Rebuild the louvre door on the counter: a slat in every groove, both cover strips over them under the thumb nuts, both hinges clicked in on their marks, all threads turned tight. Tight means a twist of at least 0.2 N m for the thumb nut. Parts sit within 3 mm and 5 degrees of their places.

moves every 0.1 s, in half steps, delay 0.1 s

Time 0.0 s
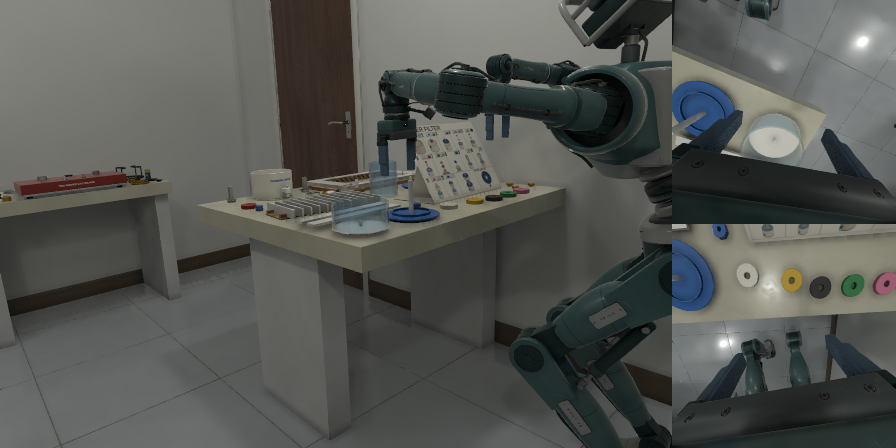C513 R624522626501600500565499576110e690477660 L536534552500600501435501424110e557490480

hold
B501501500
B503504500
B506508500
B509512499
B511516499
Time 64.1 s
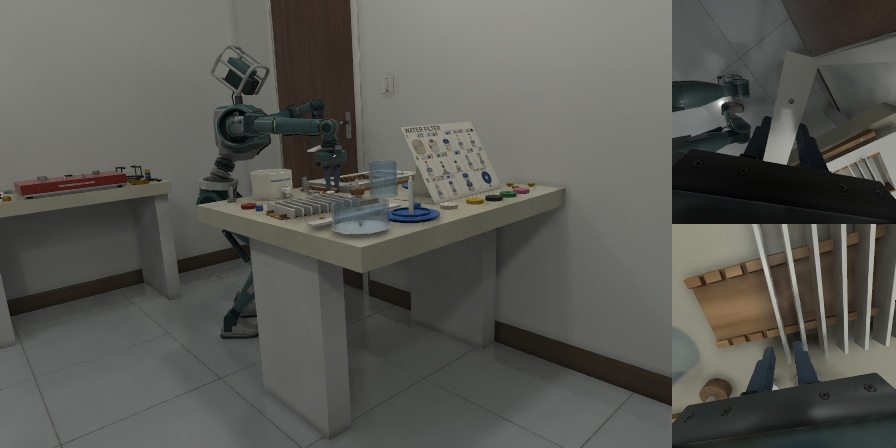C513 R491562683499600500416499446025e420501707 L473536887501600499599499488035e435490952

R500530497499500501500
R501532499
R500528500
R500520500
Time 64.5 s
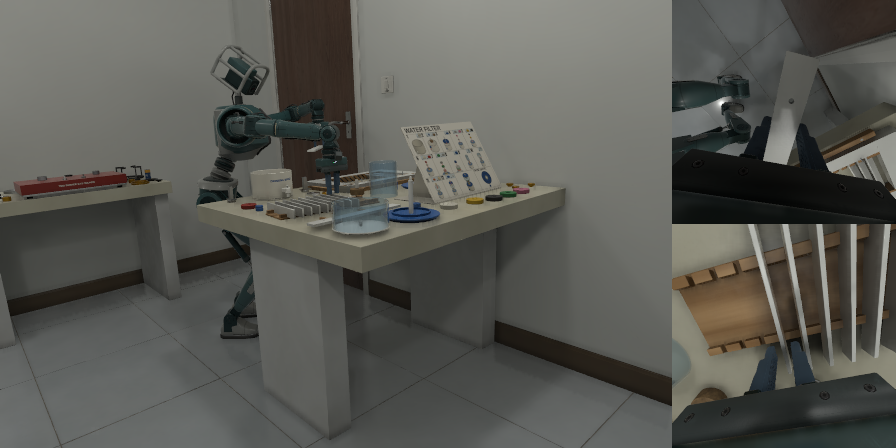C513 R491569683499600499416498446021e421502708 L473536887501600499599499488035e435490952

hold
R500504500
hold
R500500500500500500479
R500500500
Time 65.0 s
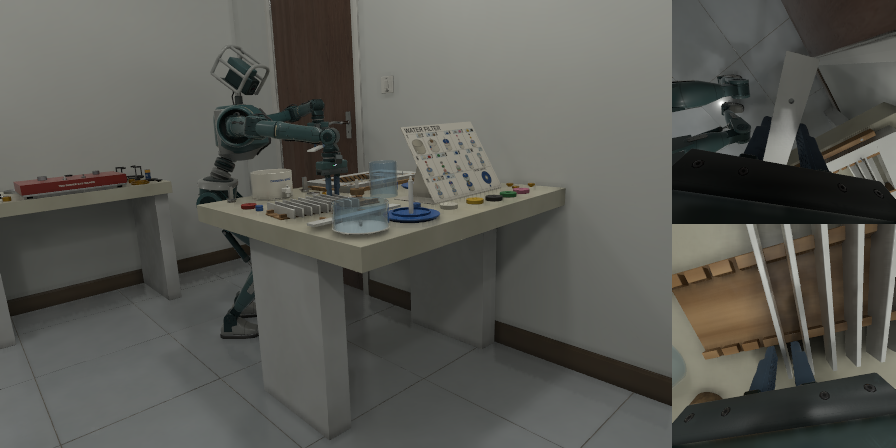C513 R490571683499600499416498446021e421503708 L473536887501600499599499488035e435490952

hold
hold
hold
hold
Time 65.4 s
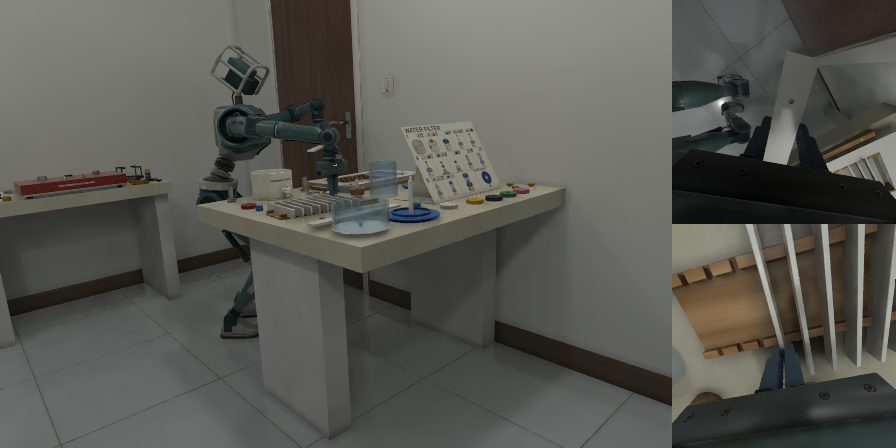C513 R491571683499600499416498446005e421503708 L473536887501600499599499488035e435490952

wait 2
R500484500
R499466501
R500446514501500496500
R500438534503500494500
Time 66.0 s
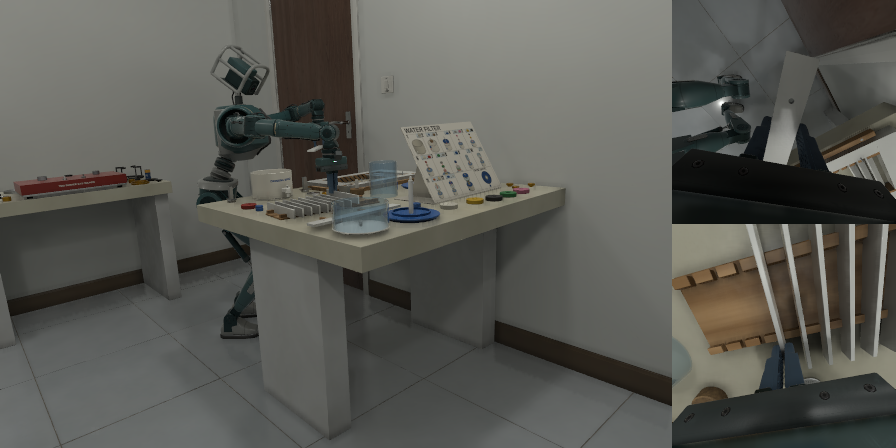C513 R490566683499600499416499446005e421502708 L473536887501600499599499488035e435490952

R499446568506498492500
R500462598507498487500
R499476613510498485500
R499480616510498485500
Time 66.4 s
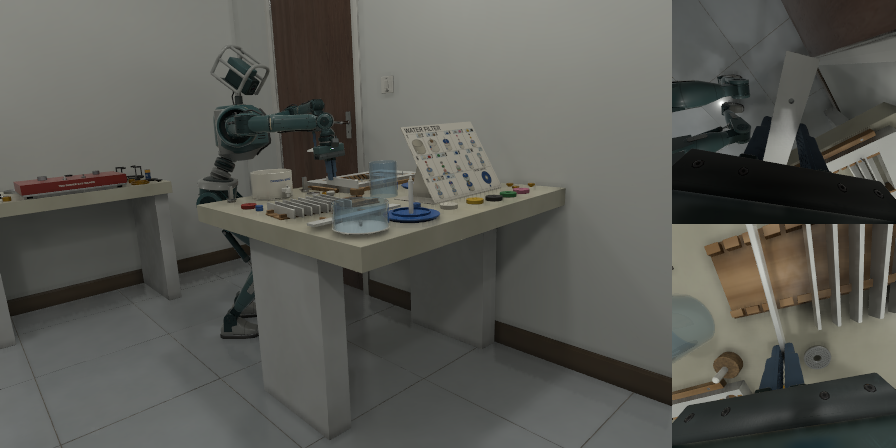C513 R490556699507600503416507446005e413500705 L473536887500600499599499488035e435490952

R500484617511498486500
R500488617511498486500
R499494619510496485500
R500494617512496483500
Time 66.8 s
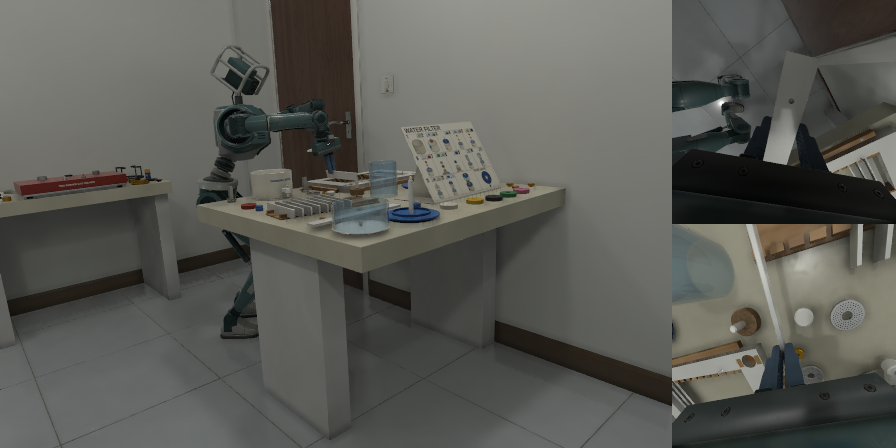C513 R490553723517598510419520445005e408501703 L473536887500600499599499488035e435490952

R503496617512498483500e504494501
R506498617511498486500e514494506
R514500618510496485500e532496510
R523500615510496485500e545498515
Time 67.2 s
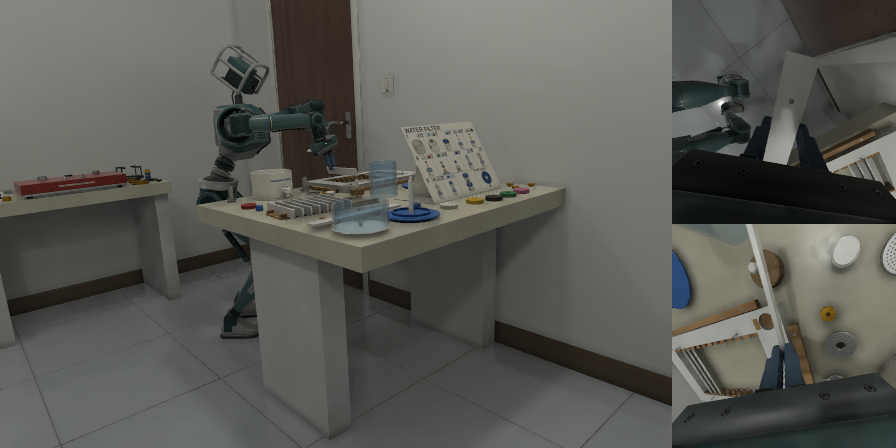C513 R491552748528594517423533446005e408500703 L473536887501600499599499488035e435490952

R533498614512498483500e556498520
R538498611512498483500e559496523
R547498608510496485500
R551498607510496485500
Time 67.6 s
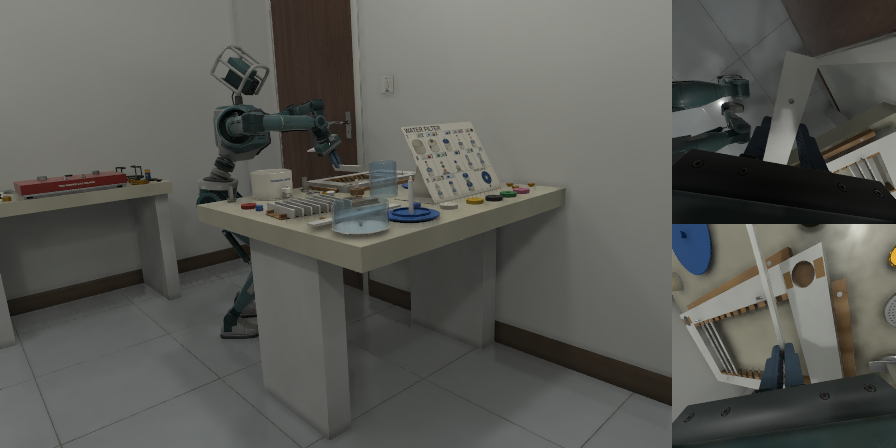C513 R498552771539589525429546447005e419500707 L473536887501600499599499488035e435490952

R554502604510498485500
R554504604512498483500
R554506604512498483500
R554510604510498485500
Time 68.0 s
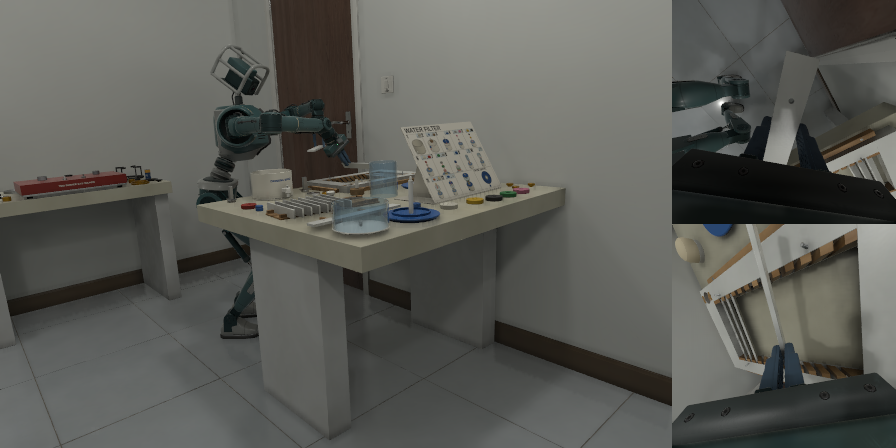C513 R510553794547582532435557450005e435500716 L473536887501600499599499488035e435490952

R553516602510498485500
R553522600510498485500e559518566
R546530584509498486500e547522560
R537538564506498489500e535528550
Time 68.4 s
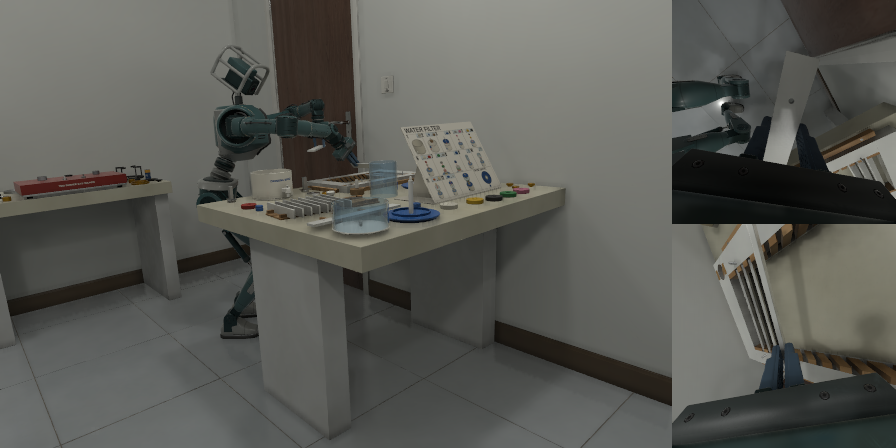C513 R520557815555574539443567453005e449504729 L473536887501600499599499488035e435490952

R525538537e521532536
R515532516e510520518
R507518504
R503510500
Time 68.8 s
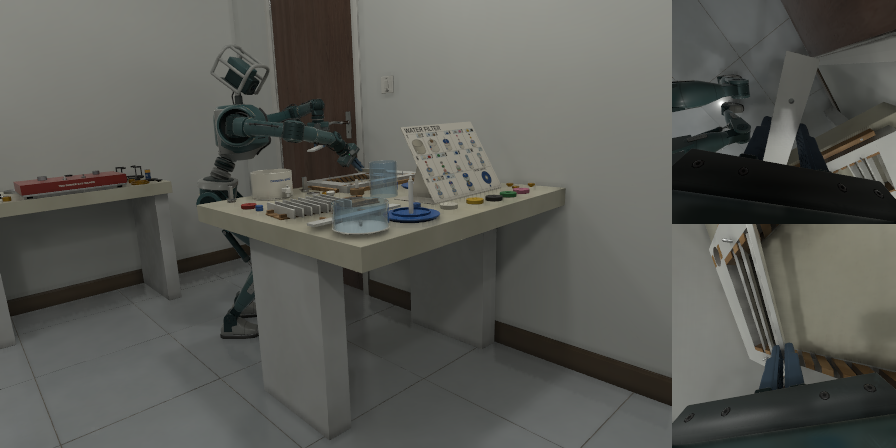C513 R525564822557571540445570454005e454510738 L473536887501600499599499488035e435490952

hold
R500502500
hold
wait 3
R503504503
